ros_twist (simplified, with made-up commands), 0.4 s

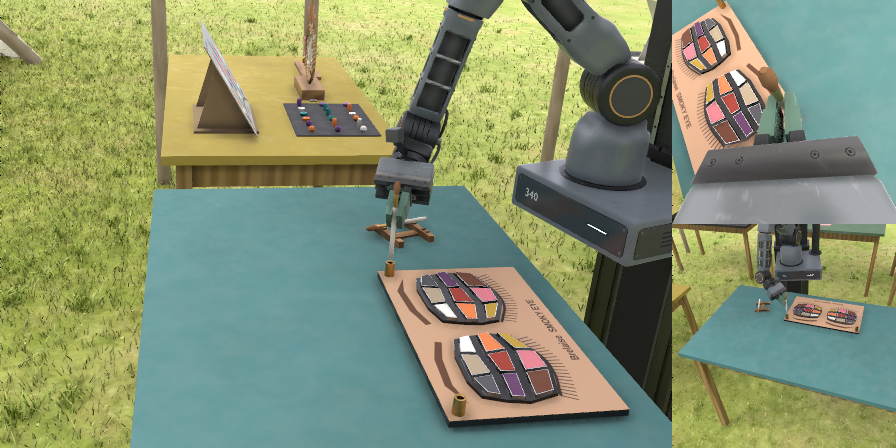R 492 -31 919, 57 63 -53, 74 -67 0, 7. Base. Camera 1180 1017 1441, -44 -80 -40, -89 46 5

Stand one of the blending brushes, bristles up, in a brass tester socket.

twist: {linear: {x: 0.000, y: 0.000, z: -0.024}, angular: {x: 0.00, y: 0.00, z: 0.00}}
gripper: {position: 0.000}
cmd_vel: {linear: {x: 0.000, y: 0.000}, angular: {z: 0.000}}
